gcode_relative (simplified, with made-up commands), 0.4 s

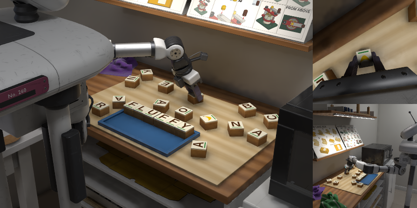R 858 19 886, 41 -15 -90, -34 -94 0, 39. Base. Camera -408 -843 1624, 69 57 -45, 64 -77 0

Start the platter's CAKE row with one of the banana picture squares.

G91 G1 X-4.4 Y2.2 Z34.9 A0.0 B0.0 C-2.0 S38.1
